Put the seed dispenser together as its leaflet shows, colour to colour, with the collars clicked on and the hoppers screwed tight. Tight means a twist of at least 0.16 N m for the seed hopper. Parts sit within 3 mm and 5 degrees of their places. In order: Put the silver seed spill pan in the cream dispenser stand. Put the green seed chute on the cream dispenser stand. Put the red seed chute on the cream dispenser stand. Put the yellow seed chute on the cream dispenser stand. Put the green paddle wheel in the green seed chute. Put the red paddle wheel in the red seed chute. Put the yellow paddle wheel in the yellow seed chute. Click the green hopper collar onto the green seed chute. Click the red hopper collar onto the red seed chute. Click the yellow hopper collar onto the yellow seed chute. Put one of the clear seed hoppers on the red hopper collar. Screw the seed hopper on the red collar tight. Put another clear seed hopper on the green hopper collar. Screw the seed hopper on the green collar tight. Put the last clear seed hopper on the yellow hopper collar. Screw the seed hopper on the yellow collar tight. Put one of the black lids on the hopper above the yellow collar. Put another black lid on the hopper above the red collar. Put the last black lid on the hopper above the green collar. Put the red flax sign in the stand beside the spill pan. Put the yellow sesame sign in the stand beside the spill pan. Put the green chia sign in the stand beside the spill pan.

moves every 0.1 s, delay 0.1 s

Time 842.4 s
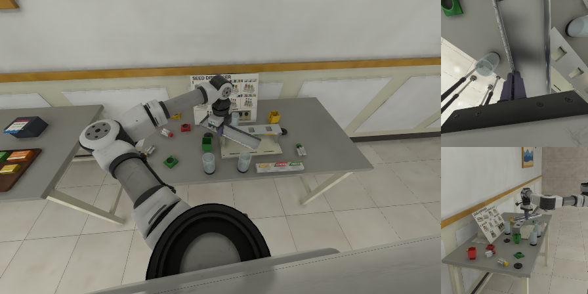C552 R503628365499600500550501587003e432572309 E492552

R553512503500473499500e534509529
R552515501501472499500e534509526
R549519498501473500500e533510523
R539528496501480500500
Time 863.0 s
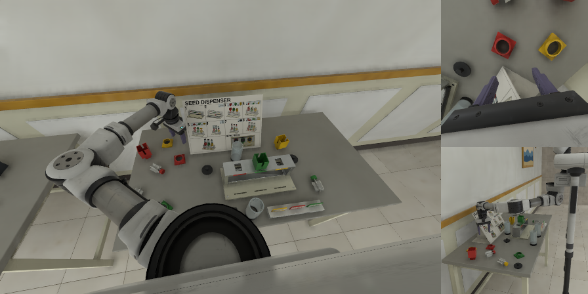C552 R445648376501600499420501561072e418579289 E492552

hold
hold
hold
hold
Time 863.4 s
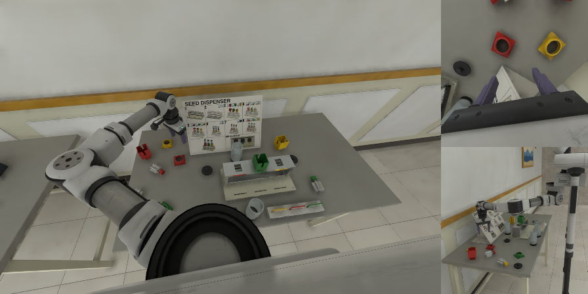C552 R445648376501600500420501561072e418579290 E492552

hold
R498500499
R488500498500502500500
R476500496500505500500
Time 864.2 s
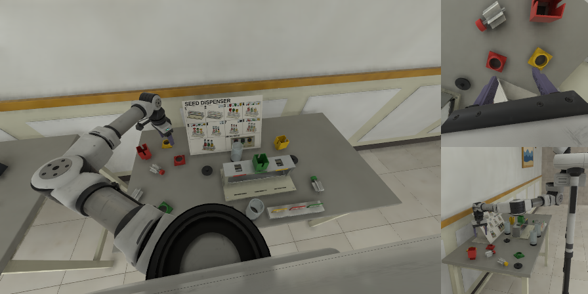C552 R429647373501600500428501569072e415578285 E492552

R448497491500510500500
R448499490500510501500
R449505490500510501500
R453511491500510500500
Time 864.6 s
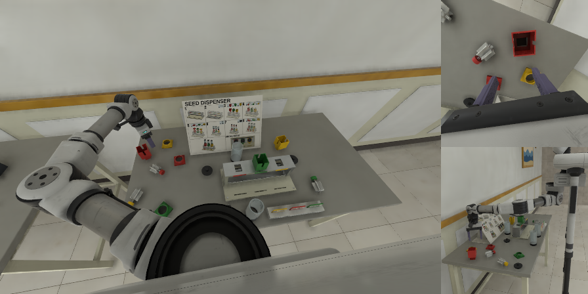C552 R407646369500600500439501579072e413578280 E492552

R467517494500508500500
R482519497501506501500
R494513499
R498505499
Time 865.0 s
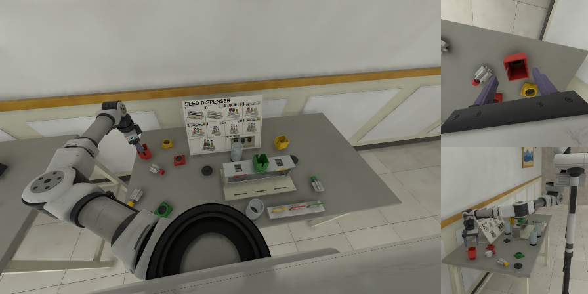C552 R395653367500600500448500585072e412581279 E492552

R500500500500500500500
hold
R500502501
R500512503
R499524505499501500500
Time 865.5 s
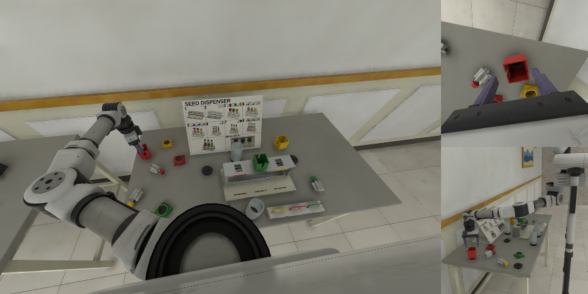C552 R395654367500600500448500585072e412582279 E492552

R499531504
R500530502
R500521500
R500511500
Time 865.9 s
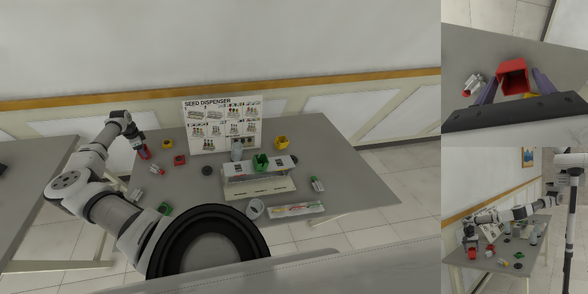C552 R395665368500600499448501586072e414587282 E492552

hold
R500501500
R500500500500500500471
R500500500
hold
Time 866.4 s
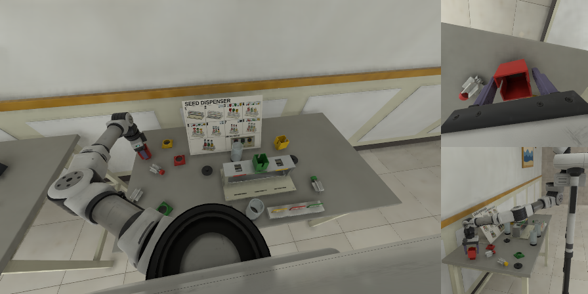C552 R394667368500600499448501586072e415589282 E492552

hold
hold
hold
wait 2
R502489500500501500500
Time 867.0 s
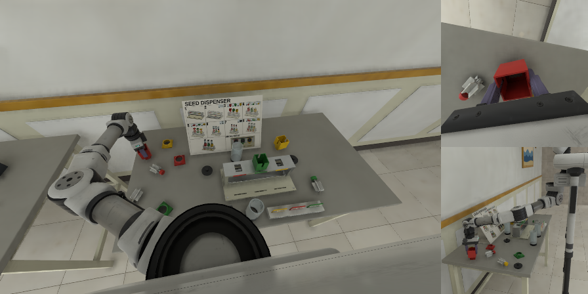C552 R395667368500600499448501586053e415589282 E492552

R507477498
R518466495501503500500
R531463491500504500500
R541465489500505500500e492484481
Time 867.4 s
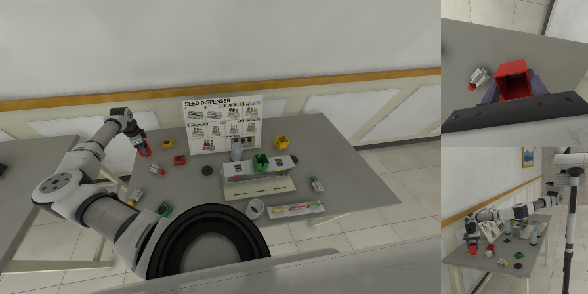C552 R400657367500600500451500587053e413585279 E492552

R546470488500504500500e494486484
R548475487500504499500
R550476487499504499500
R551481486499505499500
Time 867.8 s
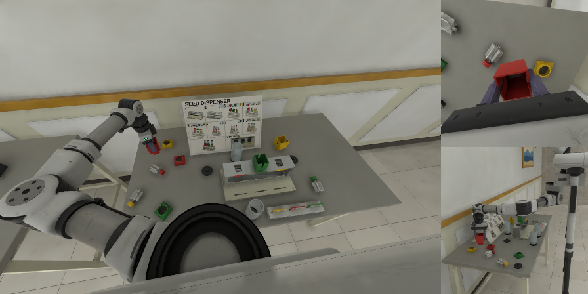C552 R418646362500600500456499590053e410578272 E492552

R552482487500505500500
R552483486500504500500
R553483486500504499500
R553484486500504499500
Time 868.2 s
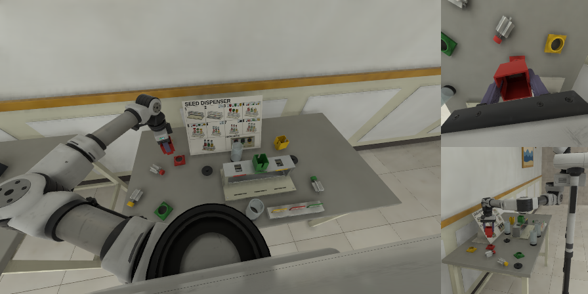C552 R439638356499600500462499592053e410573270 E492552

R553486486499505499500
R553486486499505500500
R553487486500504500500
R553488486500504500500
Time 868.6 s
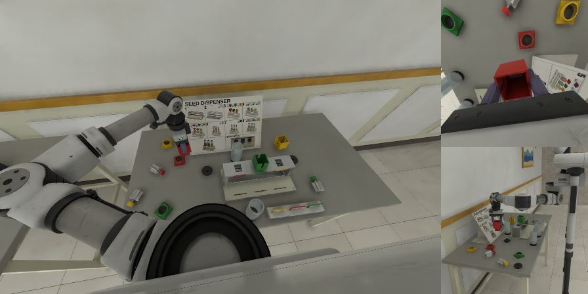C552 R461632350500600500468500595053e411569274 E492552

R553489486500505499500
R553490486500505499500e511497525
R553490486500504499500
R554492486500504500500
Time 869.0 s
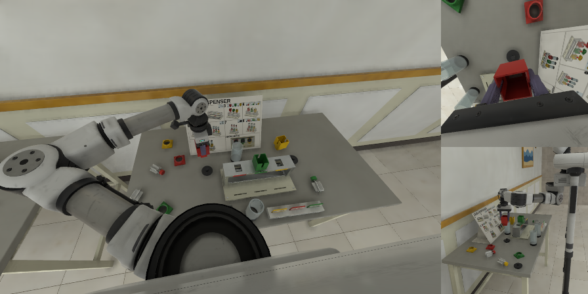C552 R483628345500600500474500597053e415566282 E492552

R554494486500504500500
R554497486500505499500
R554501486500505499500
R551511486500504500500
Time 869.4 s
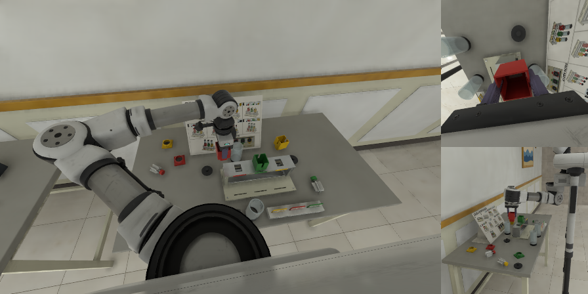C552 R505626339500600500480500598053e422563296 E492552

R545520488500504500500
R529524493500503499500
R513523497500502499500
R502515499
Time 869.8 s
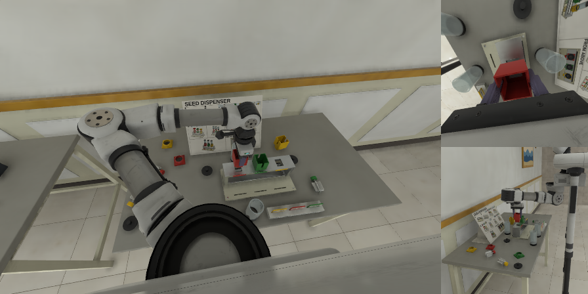C552 R520634334500600500485500599053e433565310 E492552

R500506499500501500500
hold
R500499500
hold
hold
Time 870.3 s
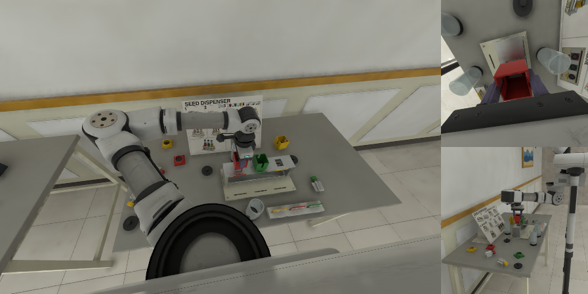C552 R521636334500600500486500599053e434567311 E492552

R499501500
R499503499499500500500
R499505499
R499506499499500500500
R499506500
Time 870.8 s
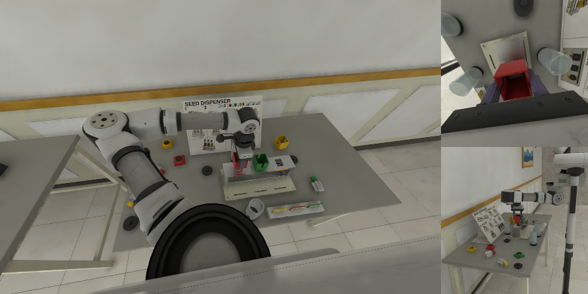C552 R521637334500600499486501599053e433567311 E492552

R500505500
R500505500
R500506500
R500506500
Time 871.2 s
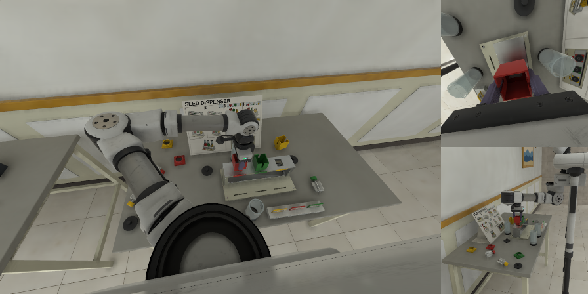C552 R520640334500600499486501599053e434569311 E492552

R500505500
R500505500
R500505500
R501506500
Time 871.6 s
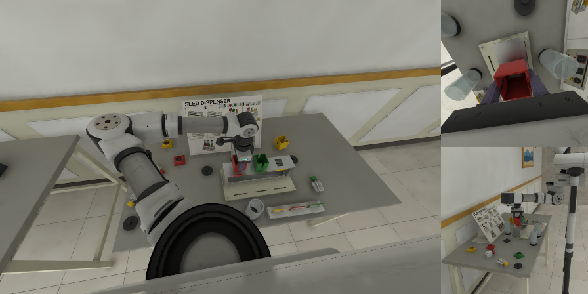C552 R520642334500600499486501599053e434570311 E492552

R500506500
R500506500
R500505500
R500505500
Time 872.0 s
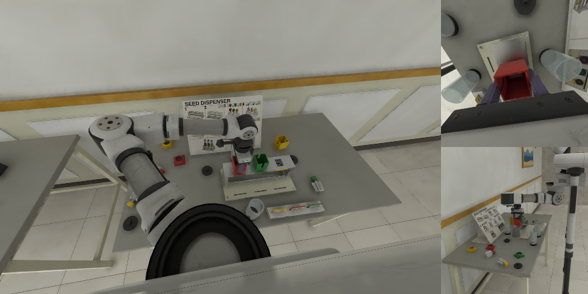C552 R520645334500600499486501599053e434571311 E492552

R500505500
R500504500
R500502500
hold
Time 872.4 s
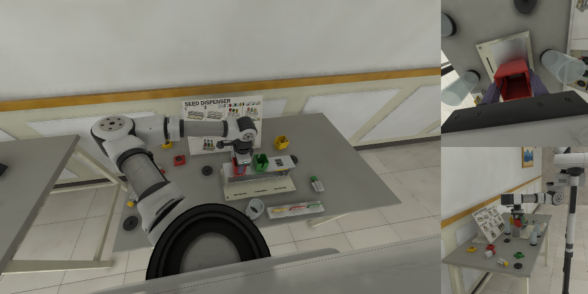C552 R520647334500600499486501599053e434572312 E492552

hold
R500501500500500500513
hold
hold
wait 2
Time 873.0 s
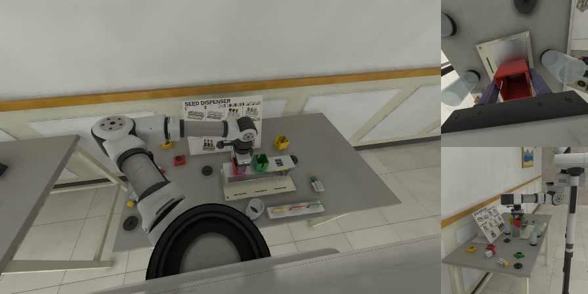C552 R520647334500600499486501599065e434572312 E492552

hold
R500496500
R500488500
R500476500e497492497
R500463500
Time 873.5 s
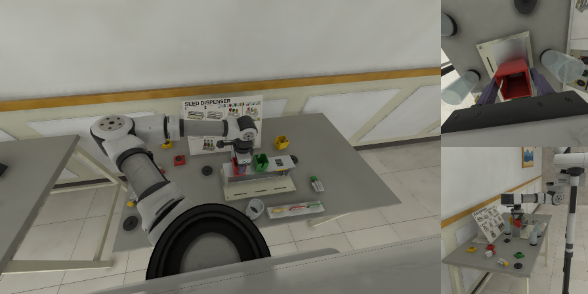C552 R520645334500600499486501599066e434571311 E492552

R503454502500500500506
R509452506
R520462513500499500500
R534482523500498500500
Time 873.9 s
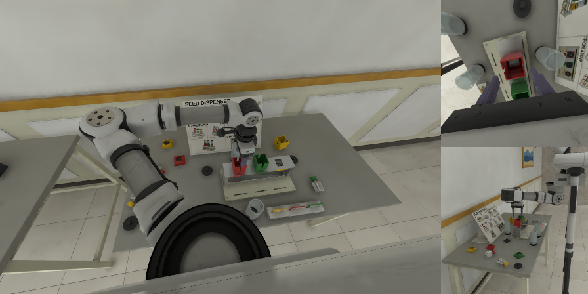C552 R522628335500600499486501599068e435563311 E492552

R543502529499497500500
R546514532
R544520532500497500500
R543522531501497500500
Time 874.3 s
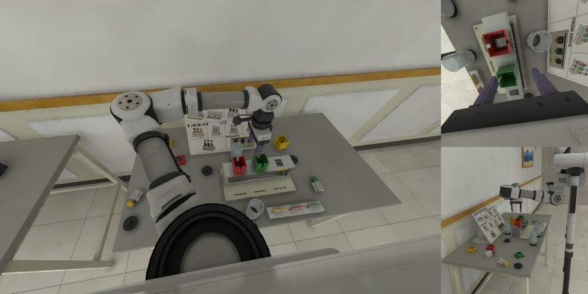C552 R537625345500600498483502599072e450562323 E492552

R543523531
R543523532501498499500
R542522533501497499500
R542521533501497500500
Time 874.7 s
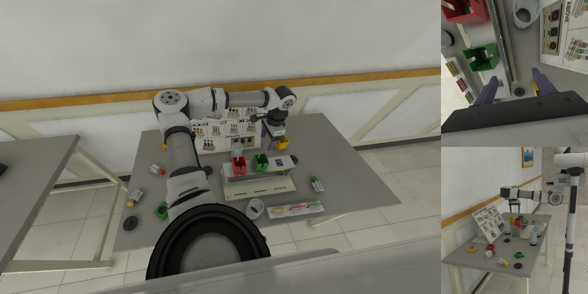C552 R555634358500600499480501598072e469567332 E492552

R543520533501497500500
R543520533
R543520534501498500500
R543521533501497500500
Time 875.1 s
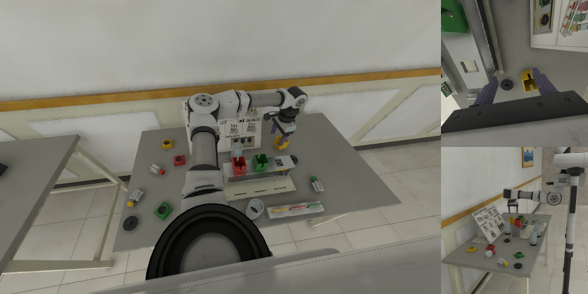C552 R573642372500600499476501597072e489573337 E492552

R536523528
R523524518
R511519510
R504510504
